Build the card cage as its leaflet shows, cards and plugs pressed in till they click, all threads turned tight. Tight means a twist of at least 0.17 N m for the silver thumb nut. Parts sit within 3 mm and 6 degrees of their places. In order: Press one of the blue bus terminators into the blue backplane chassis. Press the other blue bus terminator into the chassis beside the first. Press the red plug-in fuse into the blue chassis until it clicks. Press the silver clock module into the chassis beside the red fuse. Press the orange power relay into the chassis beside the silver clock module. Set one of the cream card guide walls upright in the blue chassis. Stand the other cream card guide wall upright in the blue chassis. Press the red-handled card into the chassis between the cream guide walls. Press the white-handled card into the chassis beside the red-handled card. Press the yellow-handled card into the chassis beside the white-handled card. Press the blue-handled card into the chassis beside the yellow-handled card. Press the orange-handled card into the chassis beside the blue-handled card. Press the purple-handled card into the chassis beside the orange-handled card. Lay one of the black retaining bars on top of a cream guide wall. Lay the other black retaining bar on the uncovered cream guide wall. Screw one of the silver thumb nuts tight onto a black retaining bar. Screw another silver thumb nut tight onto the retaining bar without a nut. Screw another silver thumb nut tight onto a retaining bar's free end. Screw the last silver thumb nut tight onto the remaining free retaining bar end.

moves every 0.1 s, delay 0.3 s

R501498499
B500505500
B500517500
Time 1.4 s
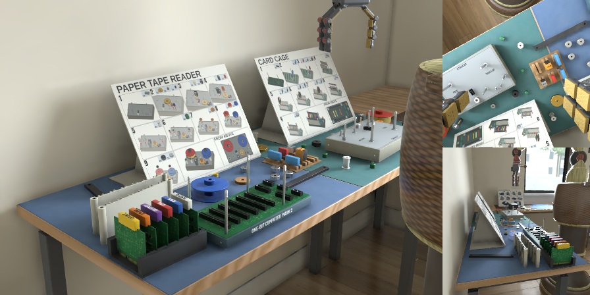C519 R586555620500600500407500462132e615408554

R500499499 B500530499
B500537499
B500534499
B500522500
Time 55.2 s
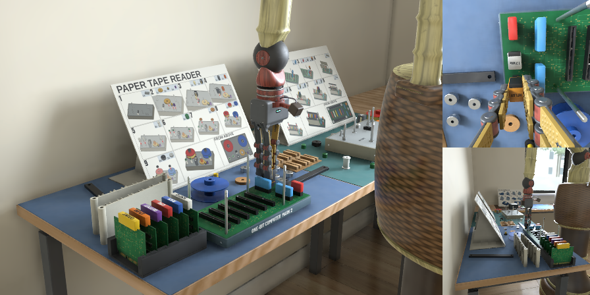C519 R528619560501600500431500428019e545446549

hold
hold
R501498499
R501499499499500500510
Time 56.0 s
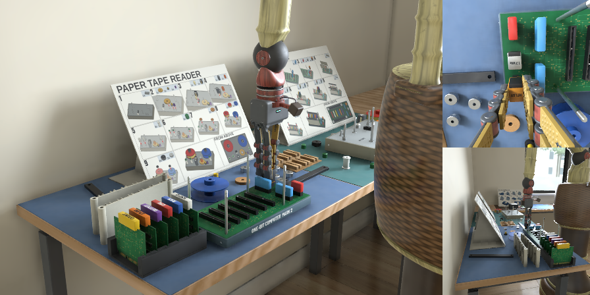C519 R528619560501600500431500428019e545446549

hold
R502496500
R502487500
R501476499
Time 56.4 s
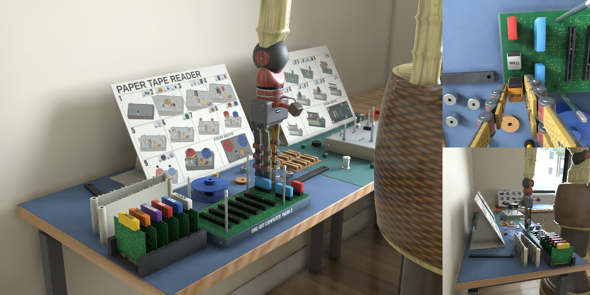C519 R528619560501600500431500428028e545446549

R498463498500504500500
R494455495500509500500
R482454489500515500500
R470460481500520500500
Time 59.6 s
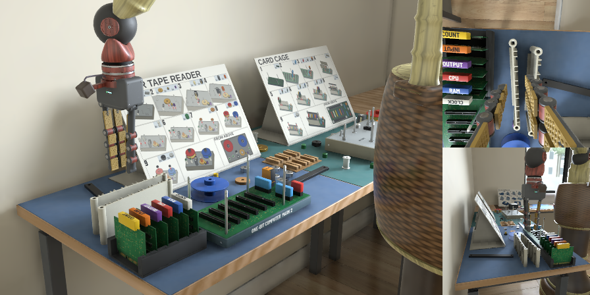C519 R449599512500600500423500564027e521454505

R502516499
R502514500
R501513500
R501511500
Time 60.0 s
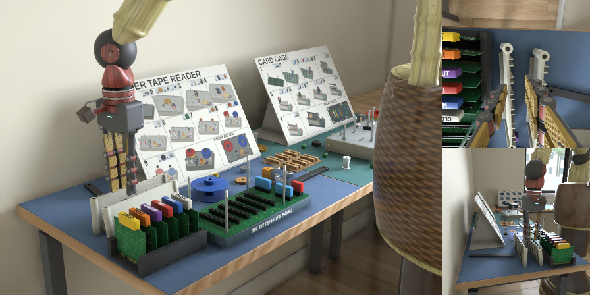C519 R449610511500600500423500564027e519462505

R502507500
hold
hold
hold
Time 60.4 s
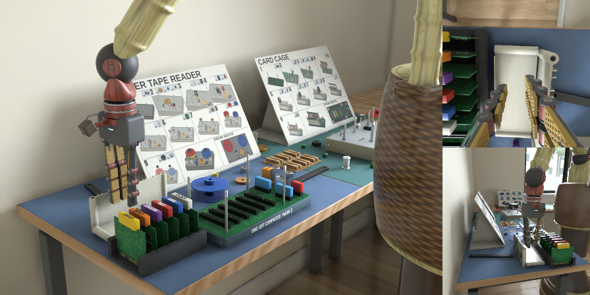C519 R449616511500600500423500564027e517466506

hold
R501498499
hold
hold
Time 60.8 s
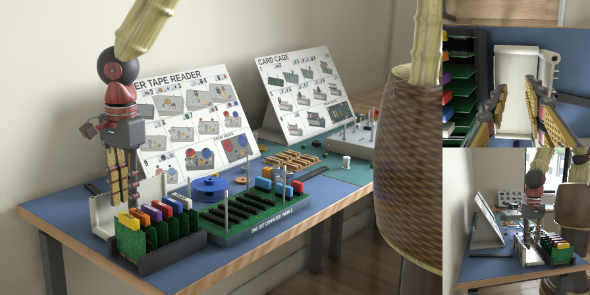C519 R449616511500600500423500564028e517466506

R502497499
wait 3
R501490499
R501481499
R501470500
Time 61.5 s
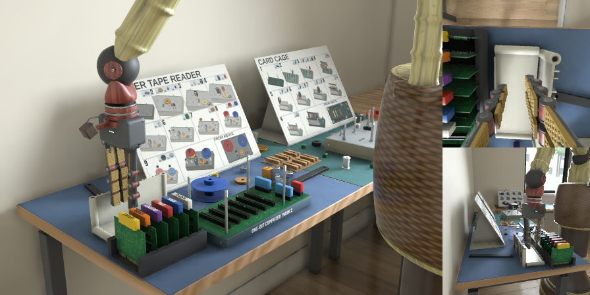C519 R449616511500600500423500564028e517465506

R503464500
R501456500
R501455499
R501462499
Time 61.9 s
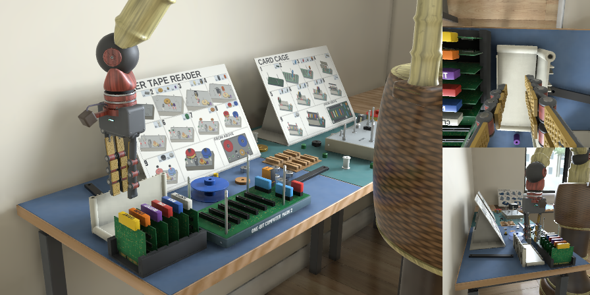C519 R449608511500600500423499564028e519460505

R501474499
R501493500
R501507500
R502510500
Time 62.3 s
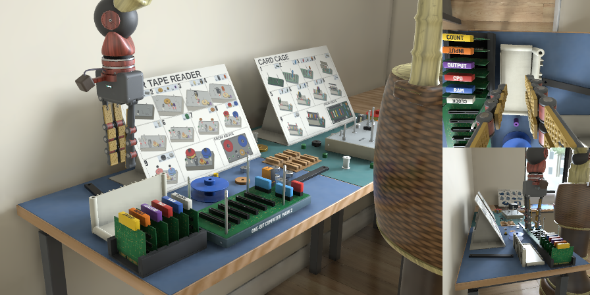C519 R449591511499600500423499564028e525447505

hold
hold
hold
hold
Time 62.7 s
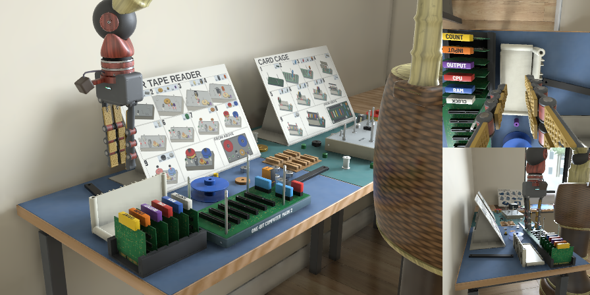C519 R449594511500600500423500564028e524449505

hold
hold
R501498501 B500499502
R501498503 B500499503
R501498505500501500500 B500498505
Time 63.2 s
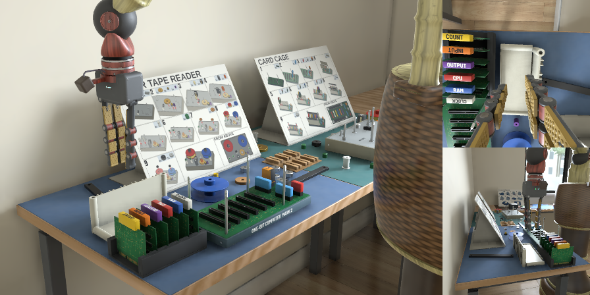C519 R449594511500600500423500564028e524449505

R501498507500502500500 B500498507
R500498509500502500500 B501497509
R500498511500502500500 B501497511
R500498513500502500500 B501496512
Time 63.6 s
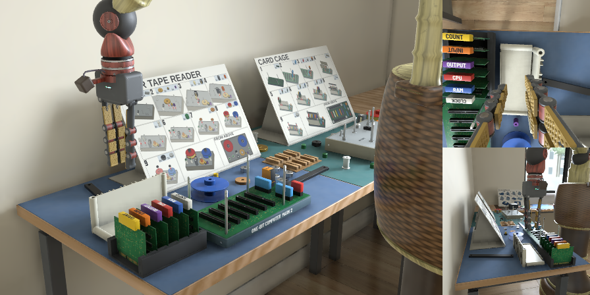C519 R449594511500600500423500564028e524449505

R500498514500503500500 B501495513
R500498515500503500500 B501495515
R500498517500503500500 B501495517
R499498518500504501500 B501494518
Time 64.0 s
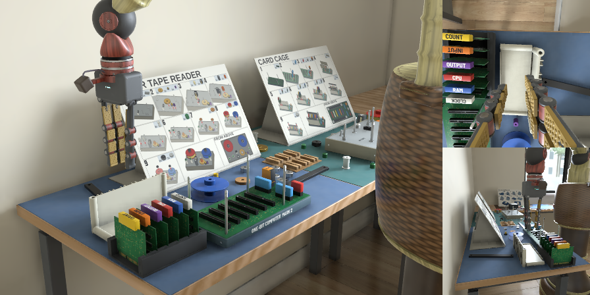C519 R449594512500600500423500564028e525450506

R498498519500504501500 B501493519
R499498521500504500500 B501493520
R499498523500504500500 B501493521
R499498523500504500500 B501493523
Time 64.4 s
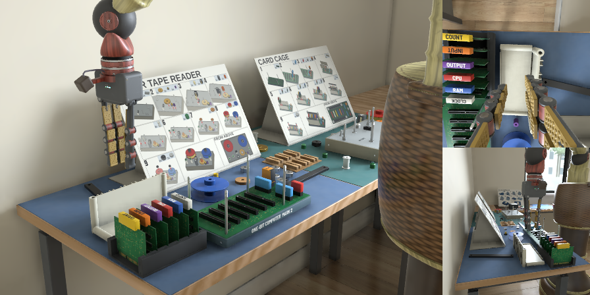C519 R449594511500600500423500564027e526451506

R499498524501505500500 B502492524
R498498525501505500500 B502492524
R499498525500505500500 B502492524
R499498526500505501500 B501492525
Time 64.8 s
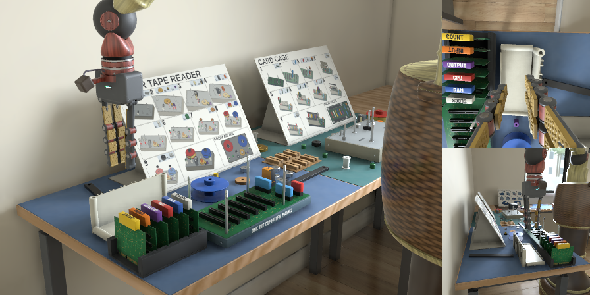C519 R449594511500600499423501564027e527452507

R498497526500505501500 B501491525
R498497526501505500500 B501491525
R498497526500505500500 B502491526
R499499527500505500500 B502492526
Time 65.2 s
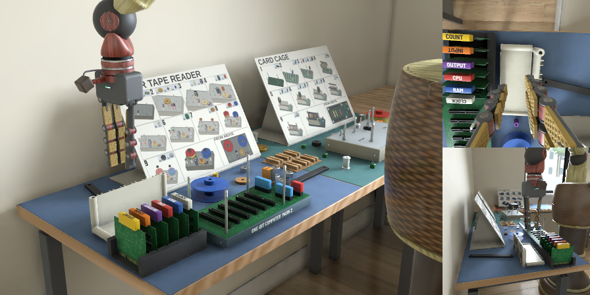C519 R449594511500600500423500564027e529454508

R498499527500505500500 B502492525
R498498526501505501500 B501492525
R499498524501505501500 B501491525
R500497524500505500500 B502492524
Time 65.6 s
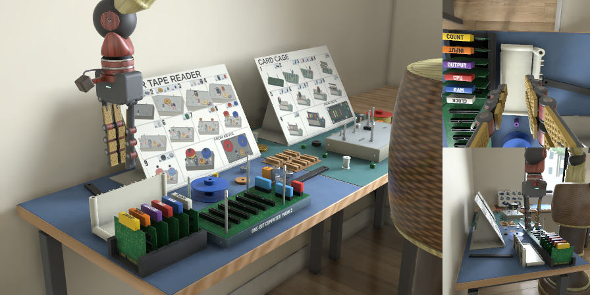C519 R449594511500600500423501564028e530455509

R499497524500505500500 B502492523
R498498524500504500500 B501493522
R499499522500504500500 B501493521
R499498521500504500500 B501493520
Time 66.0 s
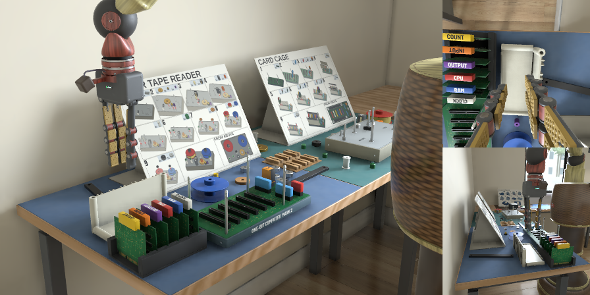C519 R449593511500600500423500564027e531456510

R499498520501504500500 B501493520
R500498519501504500500 B501494518
R500497517500503501500 B501494517
R499498516500503501500 B501495515
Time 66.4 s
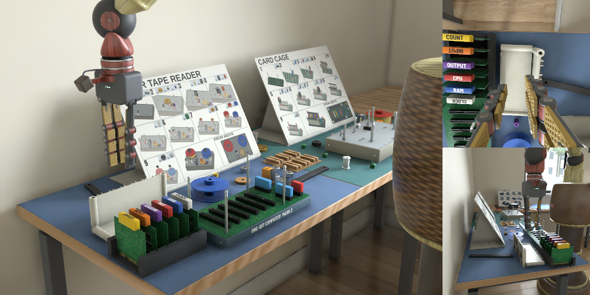C519 R449594511500600500423500564028e532458511

R500498514 B501495514
R500498513500502500500 B501496512
R500498511500502500500 B501497511
R500498509500502500500 B501497509
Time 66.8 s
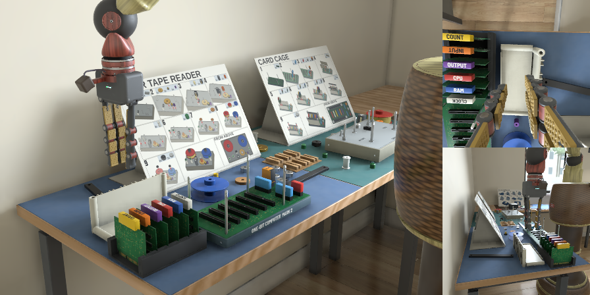C519 R449594511500600500423500564028e533458512

R500498507500502500500 B500497507
R501497506 B500498505
R502497504 B500499504
hold
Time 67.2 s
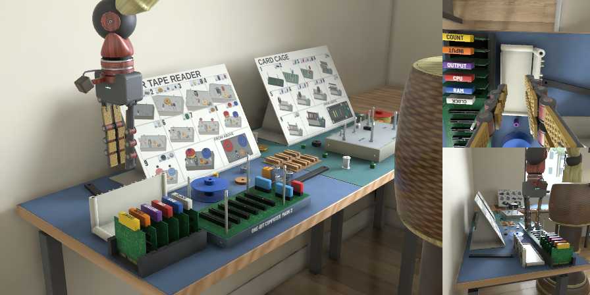C519 R449594511500600500423500564028e533459512

hold
hold
hold
R500492504500501500500
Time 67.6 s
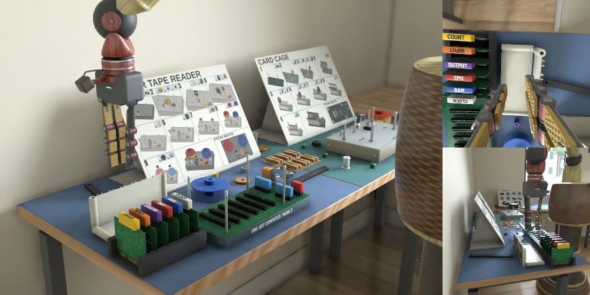C519 R449594511500600500423500564028e533459512

R498489509500502500500
R493494518500503500500
R490506525500504500500
R489516524500504500500
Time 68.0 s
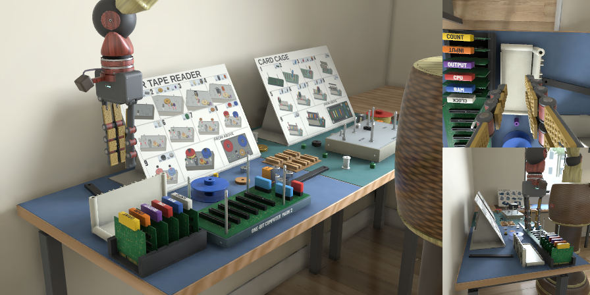C519 R448593512500600500424500565028e533459512

R492521519500503500500
R497520510500502501500
R500515503
R502507500
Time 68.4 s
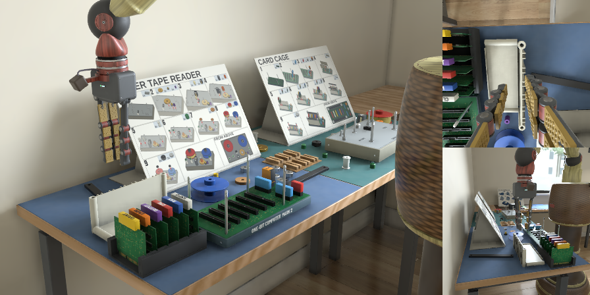C519 R444598522501600500427501569028e530467518

hold
hold
hold
hold
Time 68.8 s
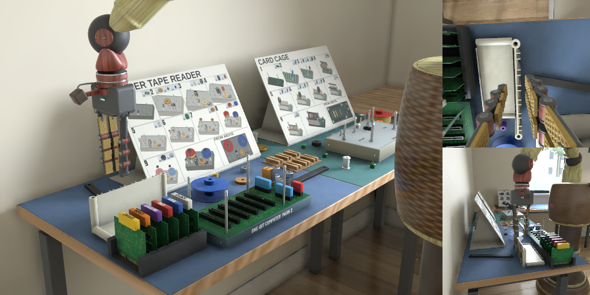C519 R443603522500600500428500569028e529470519

R500506500500501500500
R499514501
R500519501
R500516501
R502514500
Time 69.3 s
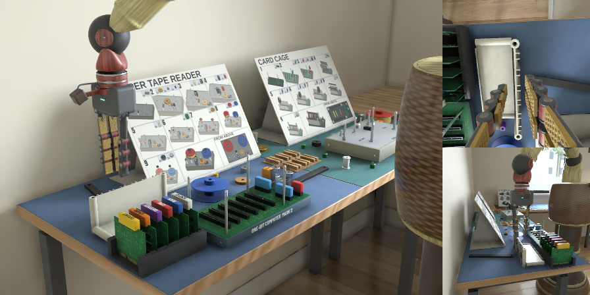C519 R443605523500600500429500570028e528473519

R502512500
R502511500
R502511500
R502507500
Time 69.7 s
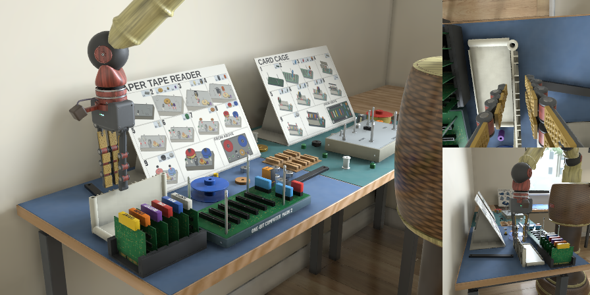C519 R443612523500600500429500570027e527479519

hold
hold
hold
R502498500
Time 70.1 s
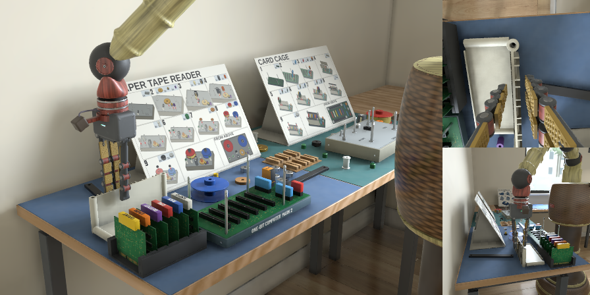C519 R442617523500600500429500570028e526482519

hold
R502498500500500500472
hold
hold
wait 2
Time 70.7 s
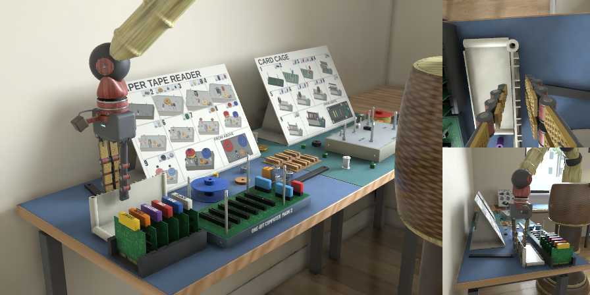C519 R443617523500600500429500570027e526482519

hold
R501498500
hold
hold
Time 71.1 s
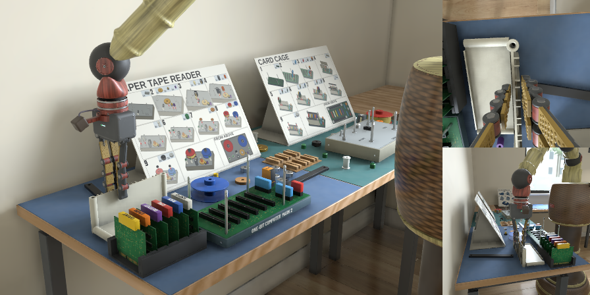C519 R443616523500600500429500570010e526482519

hold
hold
hold
R501498501
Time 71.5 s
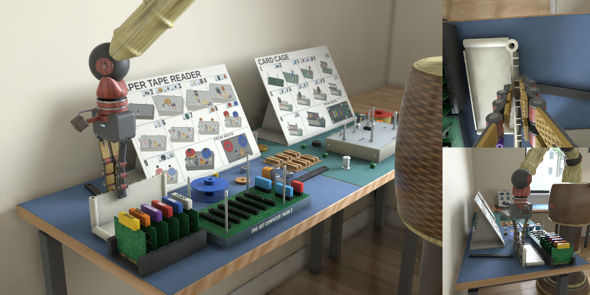C519 R442617523500600500429500570010e526482519

R500497502
R499496503
R499495503
R499489503
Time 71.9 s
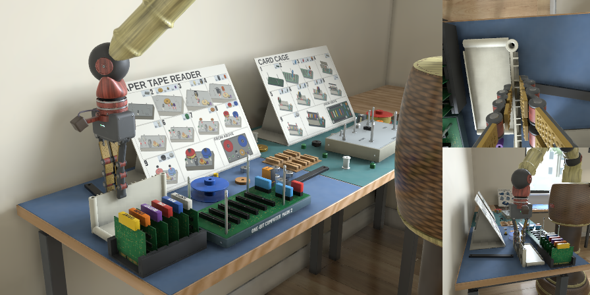C519 R442617523500600500429501570009e526482519

R500480501
R503470501500496501500
R508465502500489500500
R513465504500482500500
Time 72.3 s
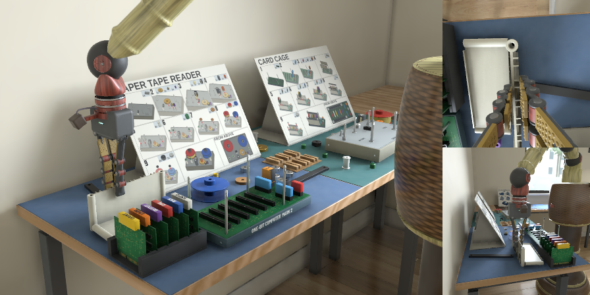C519 R441613524500600500429500570009e527480519

R517471505500475499500
R518476505500472499500
R517479505501471499500
R517480505501470500500
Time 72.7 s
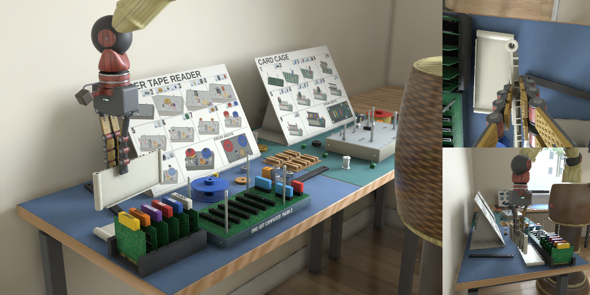C519 R445601525499600500414500551009e530466520

R518481505500470500500
R518481505500471499500
R518482505500471499500
R518483505500471500500
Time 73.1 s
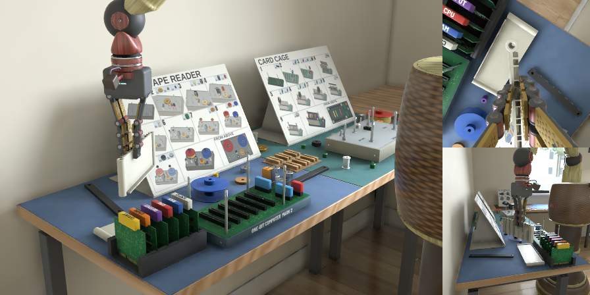C519 R452593527499600500401499510009e535456521

R518484506500470500500
R519485506501470499500
R519486505501471499500
R519487505500471500500
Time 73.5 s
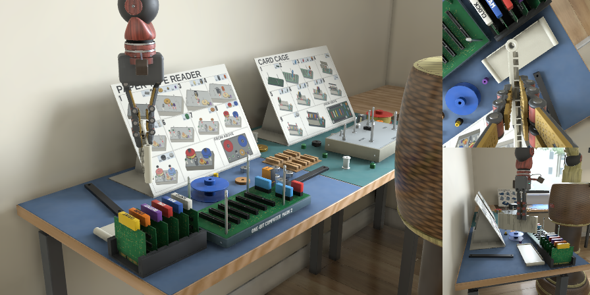C519 R459587529499600499405499468009e540447522

R520488505500471500500
R521489505500470500500
R522491505501470499500
R521493505501471499500
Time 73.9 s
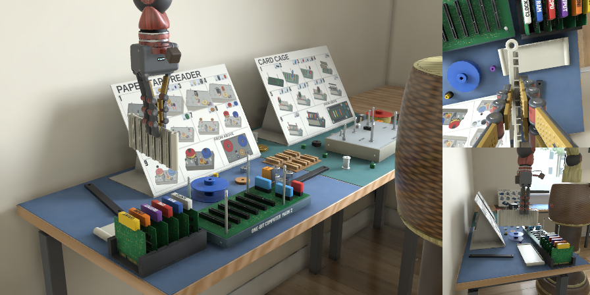C519 R465583531500600500423499436009e543442523

R522495505500471500500
R523498504500471500500
R524498504500471500500
R524498503501470500500
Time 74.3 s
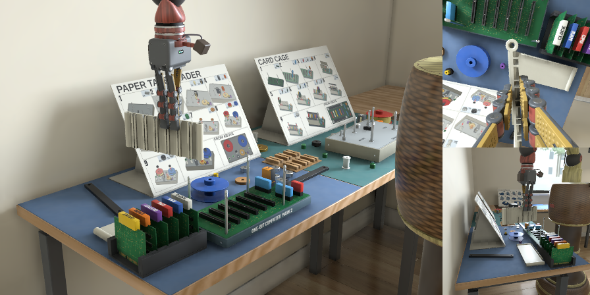C519 R475580534500600500462500408009e549435524

R523498503500470500500
R524498502500471499500
R525496503500471499500
R526494503501471500500
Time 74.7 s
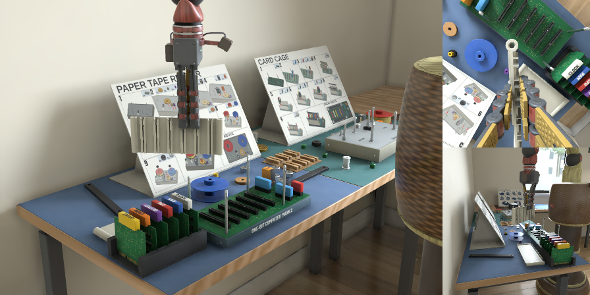C519 R483580535500600500499500400009e552432525

R527493502500471500500
R528494502500471500500
R528496502500470500500
R525503501500476500500
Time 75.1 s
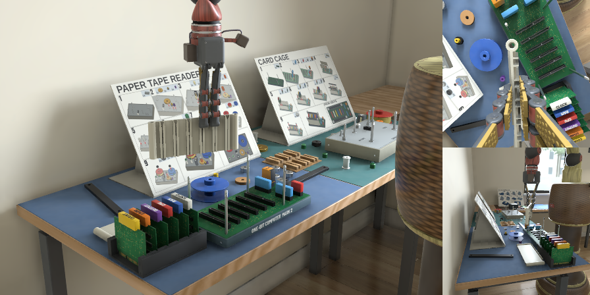C519 R494579536500600500545500411009e558426526

R516511501500486500500
R508513501500494499500
R502508500
R501500500
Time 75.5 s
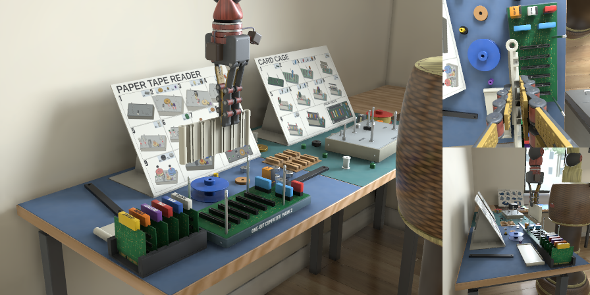C519 R504581536500600500571500430009e562424526

R502497500500500501500
hold
R502497500
R501500500
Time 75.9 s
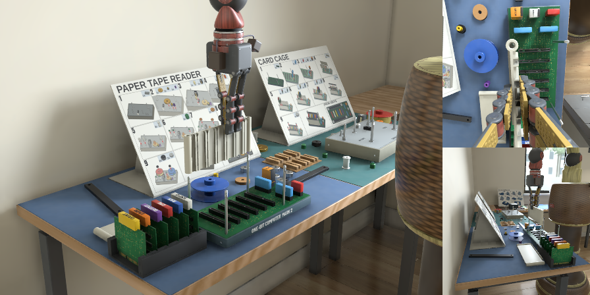C519 R504583536501600500573499431009e560425527

R501504500
R501507500
R502506500
R502506500
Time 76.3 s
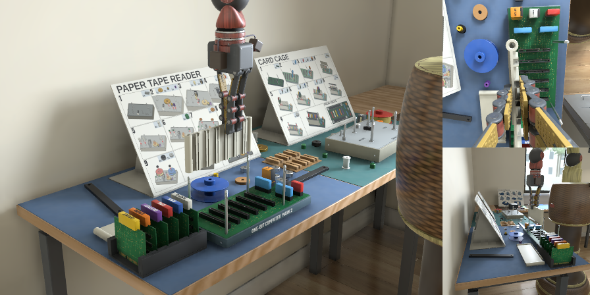C519 R504584536500600500573500431009e560426527

R502507500
R501511500
R501516500
R501522500
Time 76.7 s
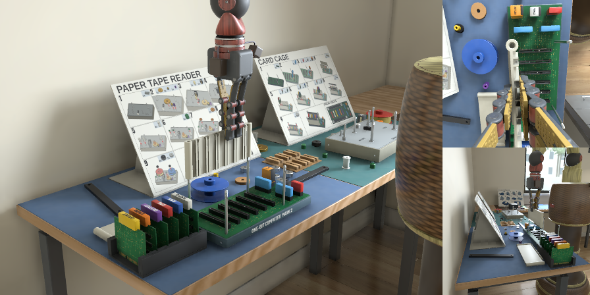C519 R504588536500600500573500431009e558428527

R501528500
R502529500
R501526500
R502520500
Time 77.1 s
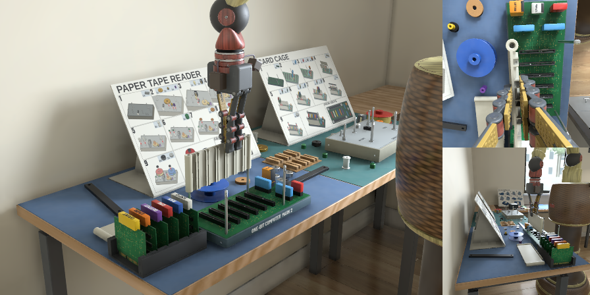C519 R504597536501600500573499431009e553435528

R502515500
R501510500
R501507500
R501504500
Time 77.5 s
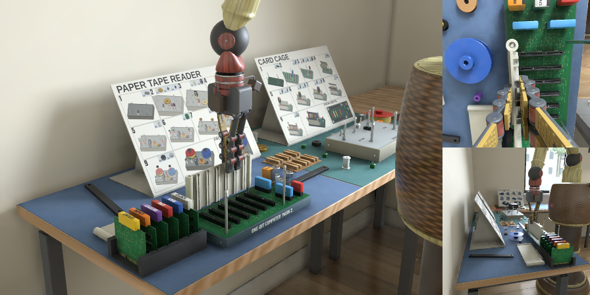C519 R504608536500600500573500431009e548443529

R501499500
hold
hold
R501498500500500500510
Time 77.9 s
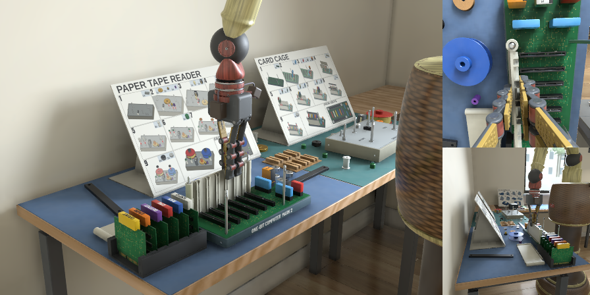C519 R504610536500600500573500431009e547445529

hold
hold
hold
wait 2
R502493501
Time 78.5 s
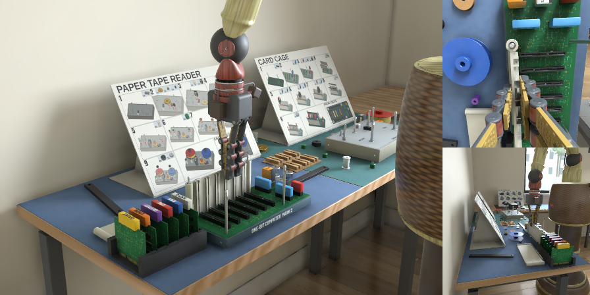C519 R504610536500600500573500431017e547444529

R502482501
R498469500
R493460498
R480465495500501500540
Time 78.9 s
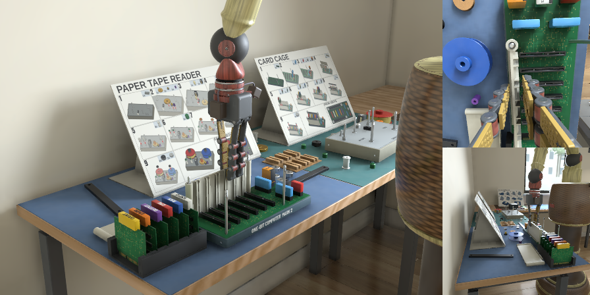C519 R504608536501600500573500431020e549442529

R462481491500502500540
R448497489500502500540
R443503488500502500540
R445507489500501500540
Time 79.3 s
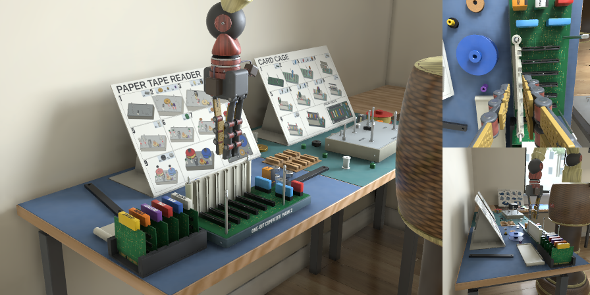C519 R500596536500600500572500431020e553435527

R449513489499501501540
R464525492499501501540
R483538496500501501540
R498541499500500501540
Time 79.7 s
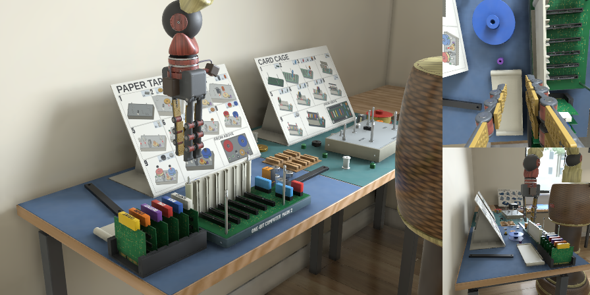C519 R477597531501600501571500429033e543445523

R503534500500500502500
R502519501
R502507501
hold
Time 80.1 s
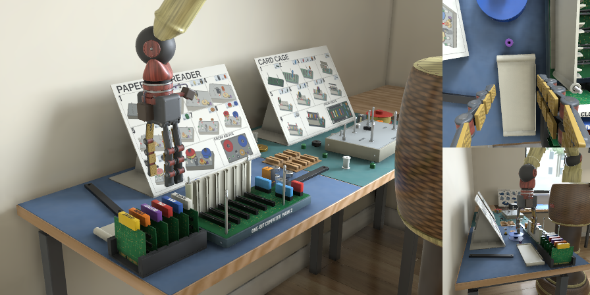C519 R467613528501600500570499429073e534463523

hold
hold
hold
R502506500
